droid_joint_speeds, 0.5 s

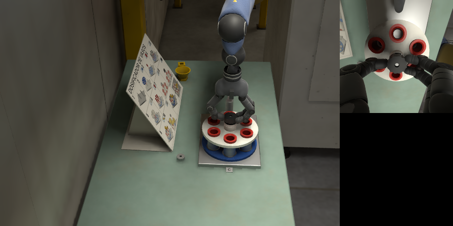R joints 99 32 -119 119 -65 -5 -10, 622 -123 949, 0 0 -100, -100 -7 0, 36, tips 0 -30 159, 15 28 160, -15 28 160. Torso joints 824. Base. Camera 567 1258 2009, 15 -79 -60, -99 -17 -3

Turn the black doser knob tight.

[-0.06, 0.01, 0.07, -0.01, -0.06, -0.03, 1.73, 0.86, 0.000, 0.000, 0.000, 0.000, 0.000, 0.000, 0.000, 0.000, 0.000, 0.008, 0.000, 0.000, 0.000]
